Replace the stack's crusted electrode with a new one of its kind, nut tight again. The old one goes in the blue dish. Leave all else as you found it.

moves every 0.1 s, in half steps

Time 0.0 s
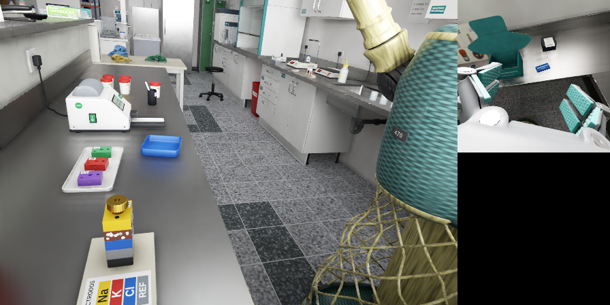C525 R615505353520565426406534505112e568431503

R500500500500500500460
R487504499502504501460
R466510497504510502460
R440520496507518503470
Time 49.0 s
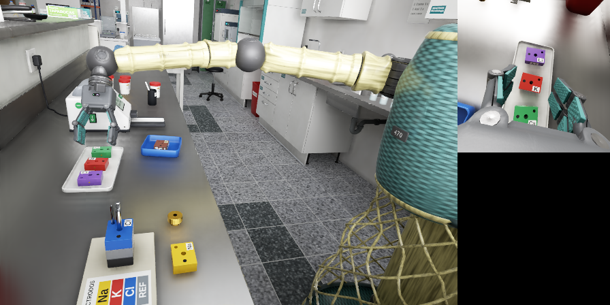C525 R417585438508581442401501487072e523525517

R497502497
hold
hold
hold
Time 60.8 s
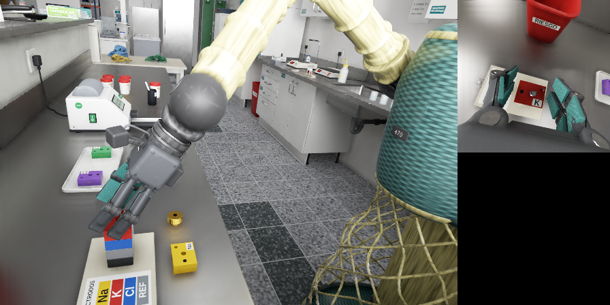C525 R459576352443581485475500597068e547467447

R517430501
R531420504501500498504
R555434505
R575458508502500496500
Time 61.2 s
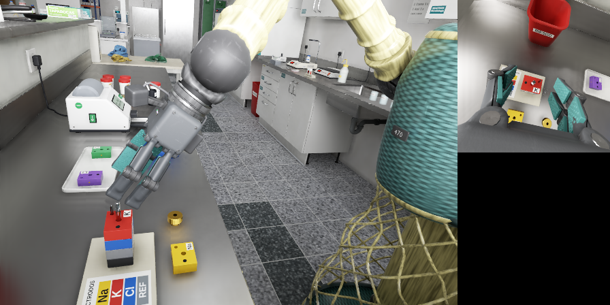C525 R468561352444582485475500597072e551456452

R591484509e545442503
R591506509e545450492
R583526507502500496500e535468485
R566548506e522486477
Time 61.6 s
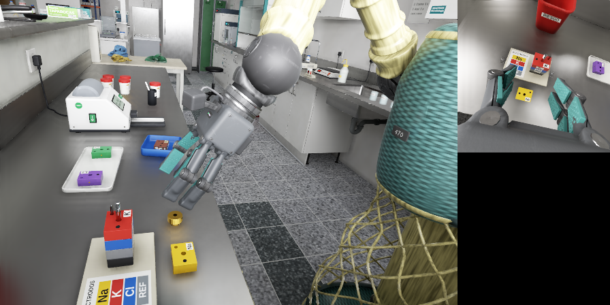C525 R487563354445582486475500597072e561445451

R542572504e497514477
R526584501e470540488
R511584501e452556500
R500568500e451556506
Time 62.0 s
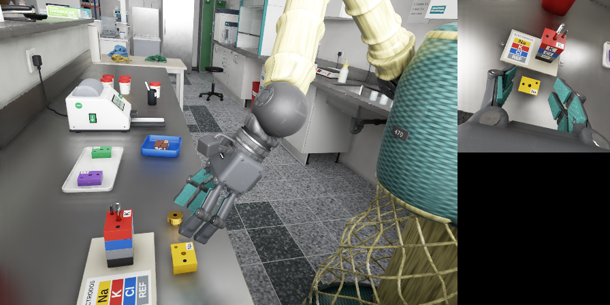C525 R492581355446583486475500597072e556452448

R498546499e468540503
R498526499e488520497
R498510499
R500504500
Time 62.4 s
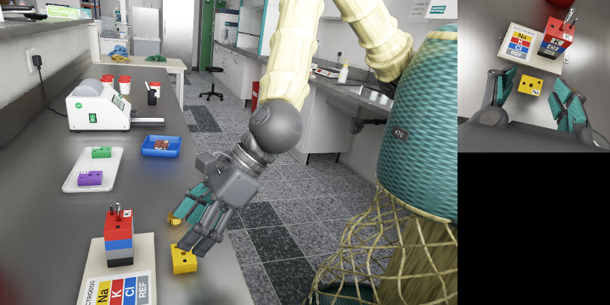C525 R492586354446583486475500597072e552458448

hold
hold
hold
R493516497
R486530498
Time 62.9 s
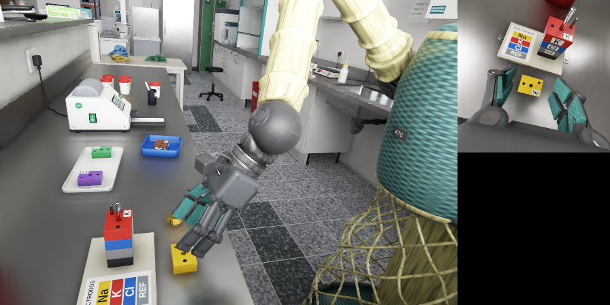C525 R491587354446583486475500597072e551459447

R484536497
R486532496e474534503
R489528495e464544516
R488526497e473536512
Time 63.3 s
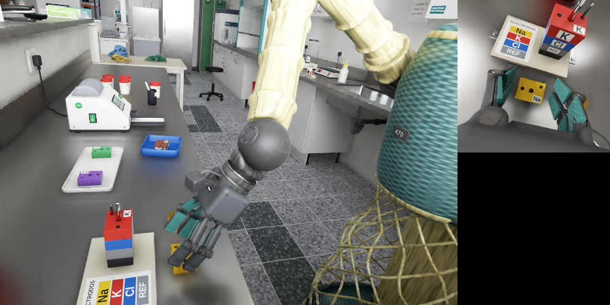C525 R488594353446583486475499597072e546467448

R494518499
hold
hold
R499498502500500500473
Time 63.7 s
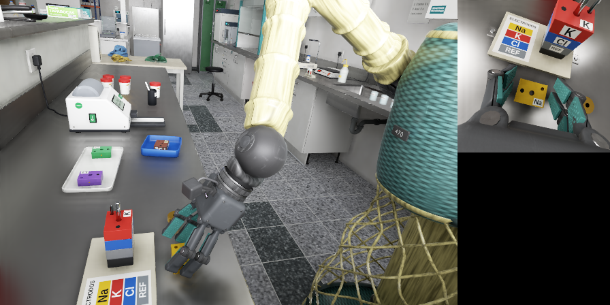C525 R487597353446583486475500597072e544469448

hold
hold
hold
hold
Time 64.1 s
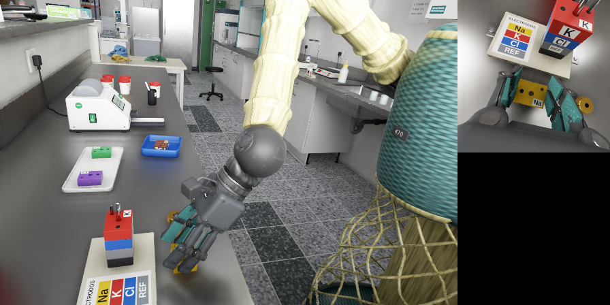C525 R487597353446583486475500597053e544469448

hold
R500480500
R501456498
R502430501
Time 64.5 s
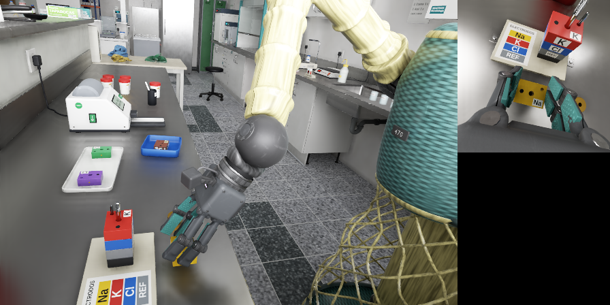C525 R487590353446583486475500597053e545467449

R502416501
R498408499
R496408500
R486414502
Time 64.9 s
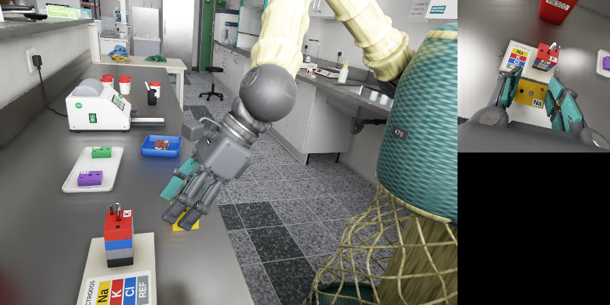C525 R486573353446583486475500597053e549457456

R474426503
R456450504
R445476505
R442496502
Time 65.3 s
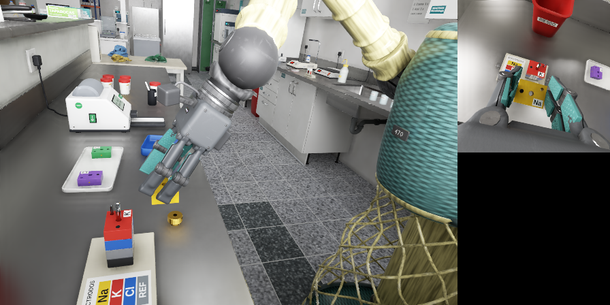C525 R476561354446583486475500597053e547457461

R445504499
R460508497e490522489
R473506496
R488504497
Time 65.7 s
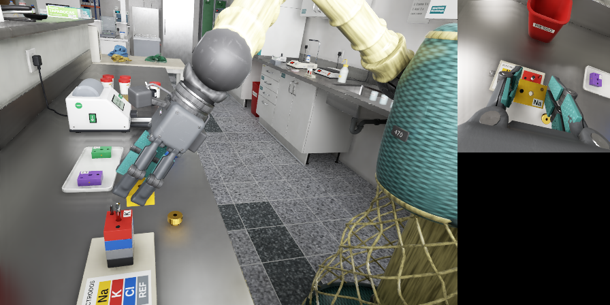C525 R468563354446583486475500597053e544462460

R495500497
R498500499
hold
hold
hold
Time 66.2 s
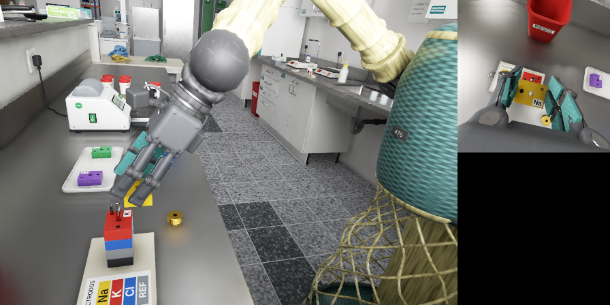C525 R467563354446583486475500597053e544463460

R488498497
R472498494
R466502493
R468502492
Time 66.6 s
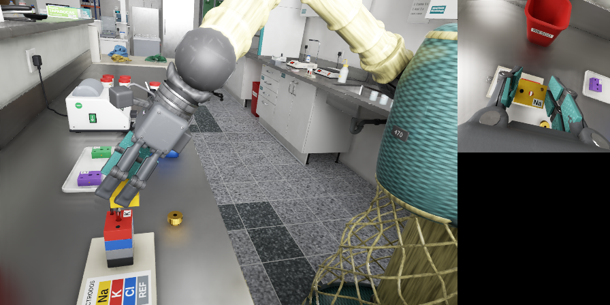C525 R461563352446583486475500597053e542466459

R478506494
R488508497
hold
hold
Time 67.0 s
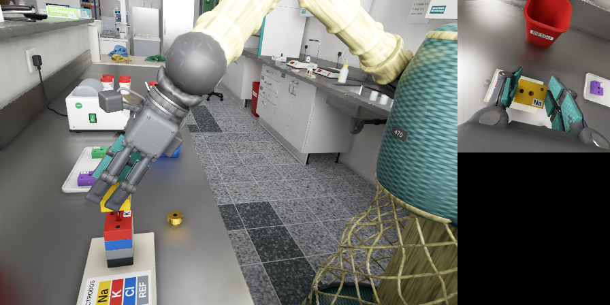C525 R459564352446583486475500597053e541469458

hold
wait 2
R500502500
R500506500
R500510500
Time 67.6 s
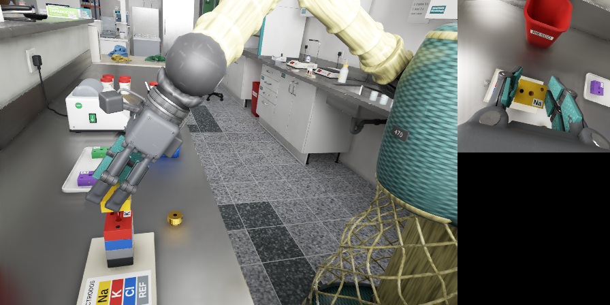C525 R459565352446583486475500597053e541469458

R500512500
R500512500
R500510500
R502510501
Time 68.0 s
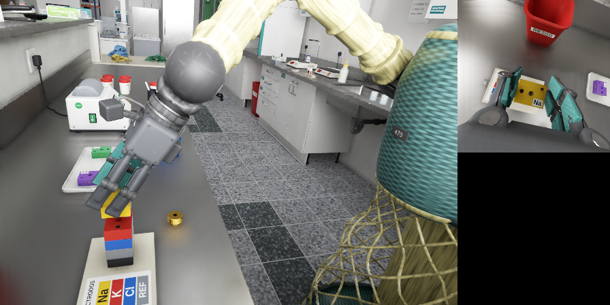C525 R459568352446583486475500597053e540470457

R502510501
R500510500
R500510500
R500514500
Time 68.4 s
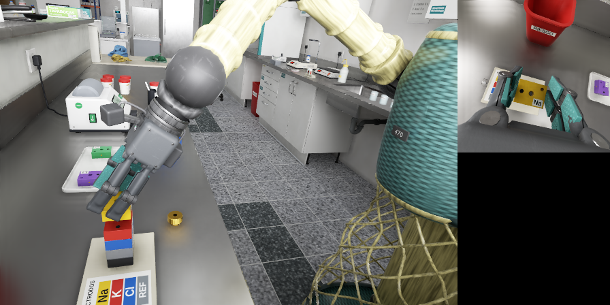C525 R459569352446583486475500597053e540471457

R500518500
R498502499
hold
R500502500
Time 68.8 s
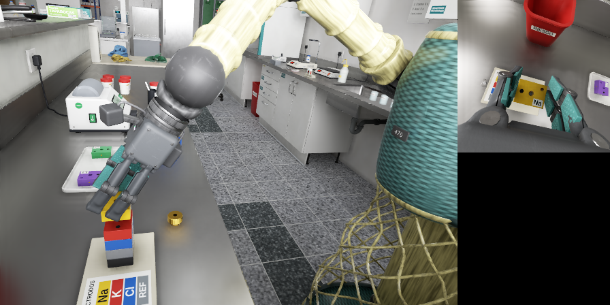C525 R459569352446583486475500597053e540471457

hold
hold
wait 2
R501500498
hold
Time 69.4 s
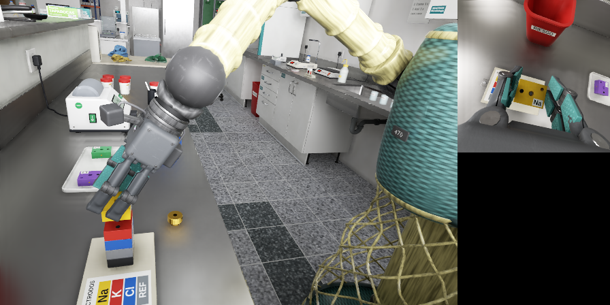C525 R459569352446583486475500597053e540471457

R501504498
R500506500
R502508501
R502510501
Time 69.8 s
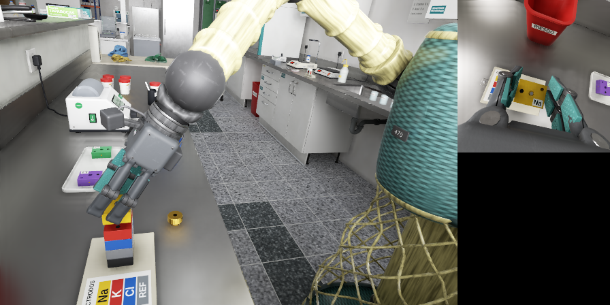C525 R459571351446583486475500597053e540472457

R501508498
hold
hold
R502506501
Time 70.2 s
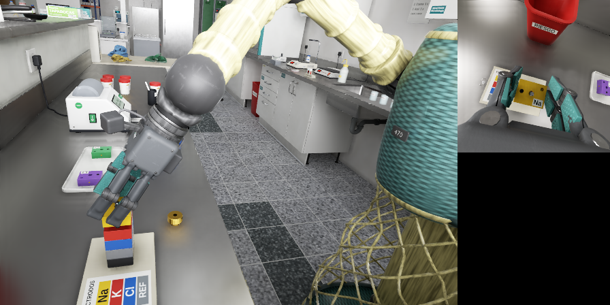C525 R459572351446583486475500597053e540472456

R502514501
R500516500
R500512500
hold
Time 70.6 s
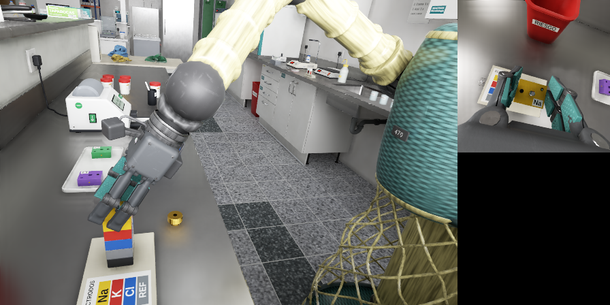C525 R459574351446583486475499597053e539473456

hold
R500500500
hold
hold
hold
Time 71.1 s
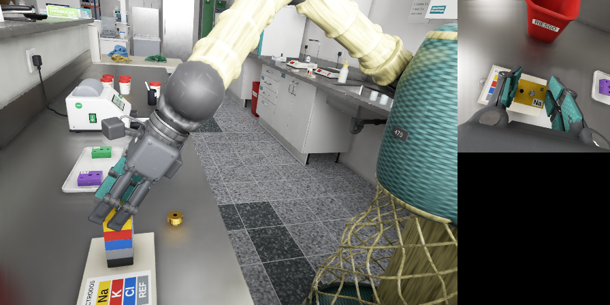C525 R459574351446583486475499597053e539473456

R500500500500500500515
hold
hold
hold
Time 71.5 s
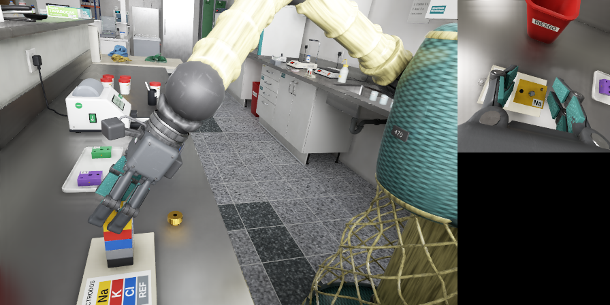C525 R459574352446583486475499597068e539473456

R500492500501498498500
R501476498504492491500
R502460501509484486500
R504446506512480484500
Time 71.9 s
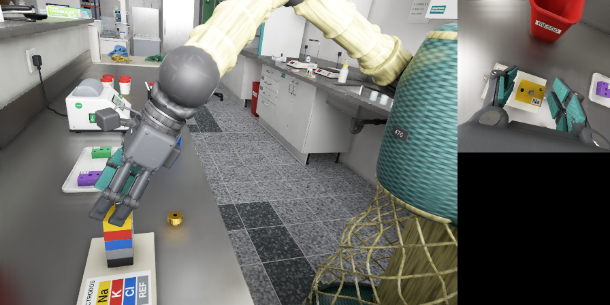C525 R459569351452586486468498595068e538474459

R509444513512478479484
R517458521512478479500
R524476533511478481500
R535490547512476479500
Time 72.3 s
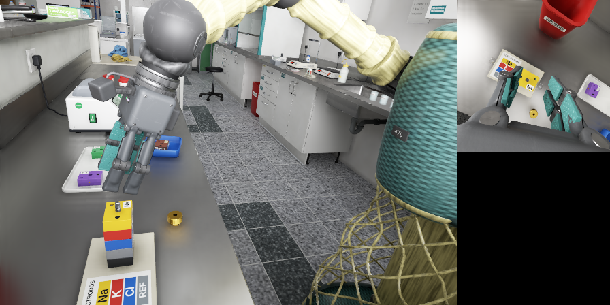C525 R463560356467594487452495588052e536475467

R542498557514476480500
R543502560515476478500
R542504557515476478500
R537512553515476478500
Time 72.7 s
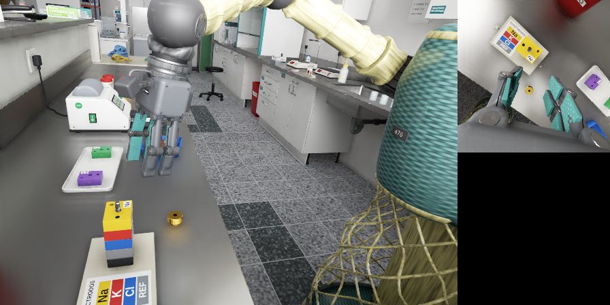C525 R472560369484598492436496577052e533476478

R534520546515478478500
R530530540512480479500
R526546534509484485500
R521568530
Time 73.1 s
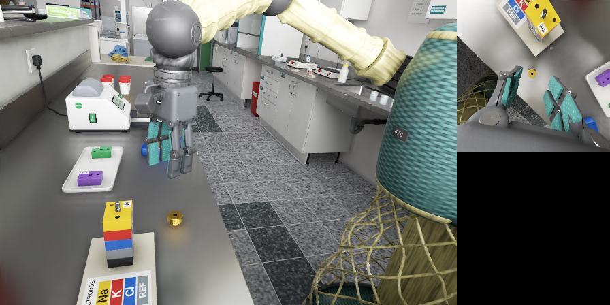C525 R479566378499600499424500565052e531480483

R516584523
R508586510
R503574503
R500550500
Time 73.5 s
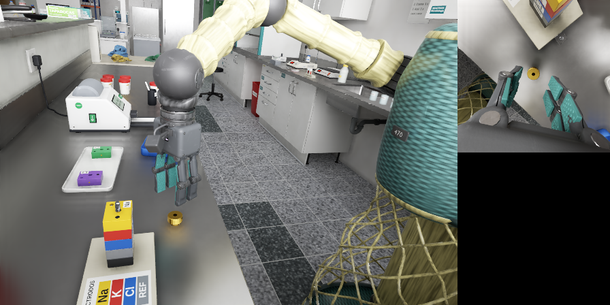C525 R481584381500600500424500565052e528488485

R500526500
R502510501
R502504501
R500502500
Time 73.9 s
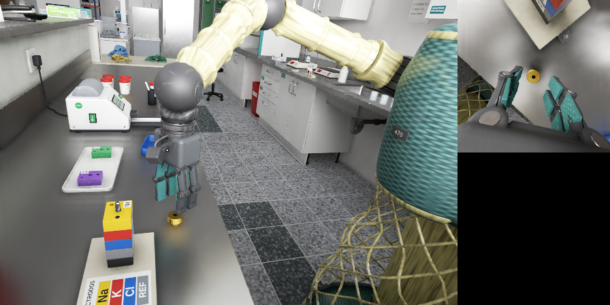C525 R481588381500600500424500565052e527490484

hold
hold
R499516497
R499532497
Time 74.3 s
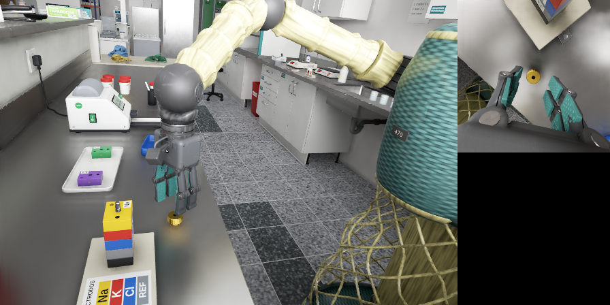C525 R481589381500600500424500565052e527491484

R501540498
R501536498
R501530498
R501524498
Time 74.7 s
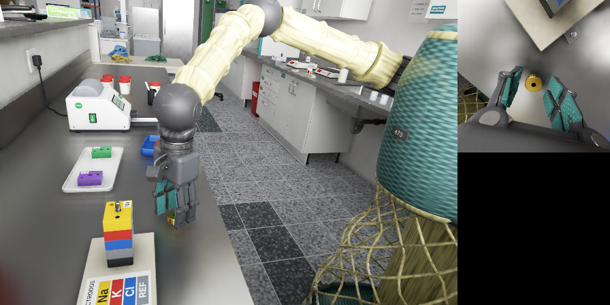C525 R481597381500600500424500565052e526495483

R501514498
hold
hold
R502498501500500500472
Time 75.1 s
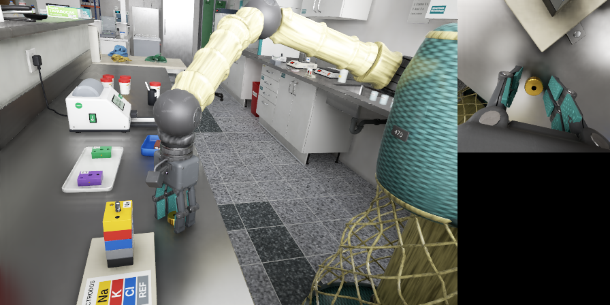C525 R481599380500600500424500565052e526496482

hold
hold
hold
hold
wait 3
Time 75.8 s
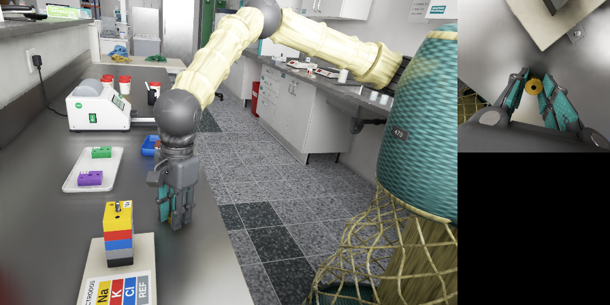C525 R481599380500600500424500565029e526496483

R500476500
R500450500500496500500e508470506
R500422500500482500500e512458508
R501404498500468500500e512460512
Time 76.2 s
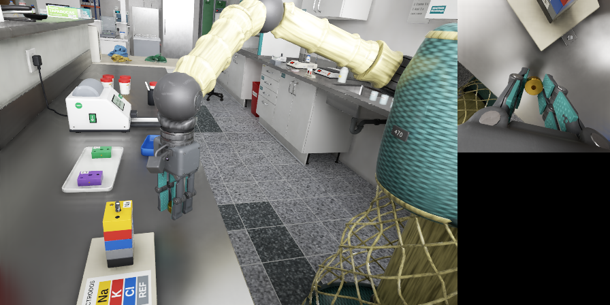C525 R481590380500600500420500560029e527490484

R494398493500456500500
R488402488500450500500
R476418476503448499500
R467440463503446499500
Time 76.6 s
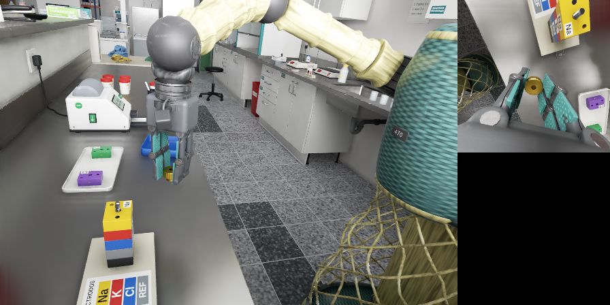C525 R478568378500600500404500528029e529485483

R452464442500444500500
R441482428499446502500
R440496430501454503500
R445504437501462503500
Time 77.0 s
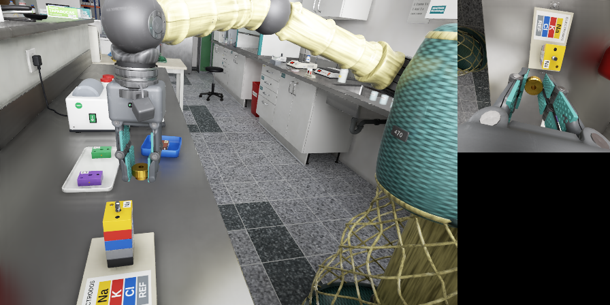C525 R466563364501600500401501488029e529493466

R463508456499478502500
R480510477
R491508491
R497504497
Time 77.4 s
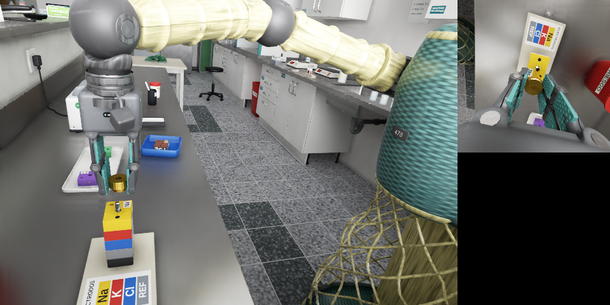C525 R460565358500600500402500478029e530499455

R499500497
hold
hold
hold
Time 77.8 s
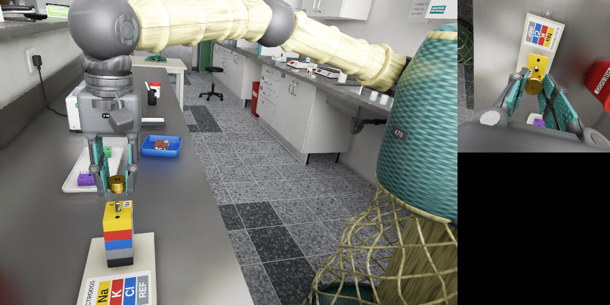C525 R460565357500600500402500479029e530499455

R505500485
R507502470
R509508471
R507510481
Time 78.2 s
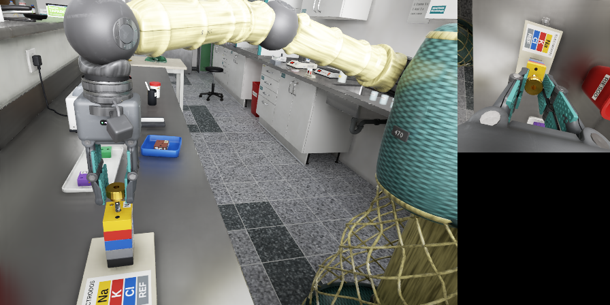C525 R461566352500600500402500479029e531500450

R503508493
hold
hold
hold
R500498500
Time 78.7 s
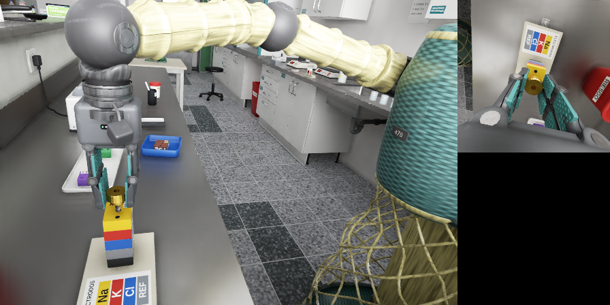C525 R462567352500600500402500479029e531501450

hold
R500504500
R501508498
R500510500
R500510500
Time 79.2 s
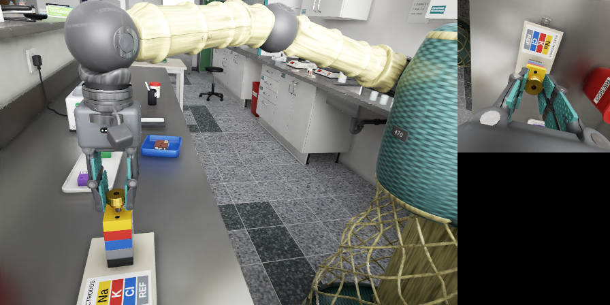C525 R461569352500600500402500479029e531502449

R500510500
R502510501
R502510501
R501510498
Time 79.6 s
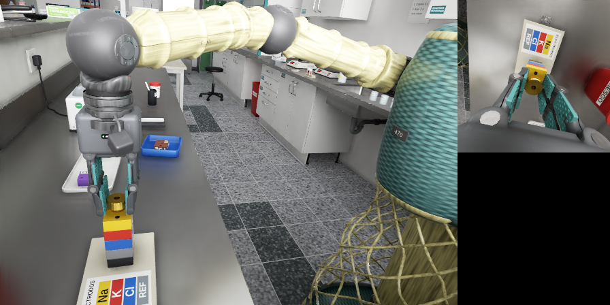C525 R461571352500600500402500479029e531503450

R500498500
hold
hold
hold
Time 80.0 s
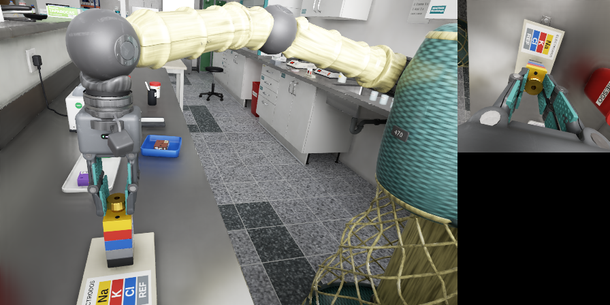C525 R461571352500600500402500479029e531503450

hold
hold
R501500498500540500500
R501500498500582500500
R501500498500596500500
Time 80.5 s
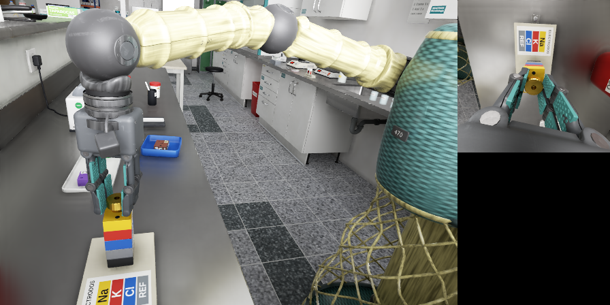C525 R461571352500600500400500509029e531502449

R501500498500598500500
R501500498500598500500
R503500499500598500500
R503500499500598500500
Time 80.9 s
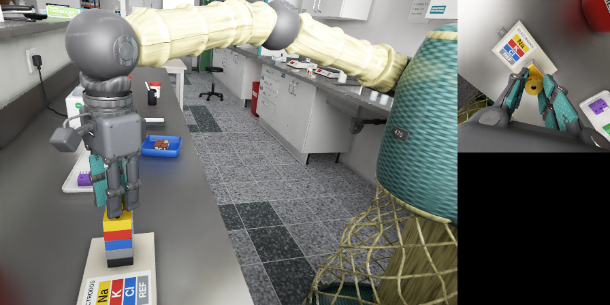C525 R461571352500600500434500575029e532500448

R503500499500598500500e509482495
R503500499500598500500
R503500499500598500500
R503500499498598499500
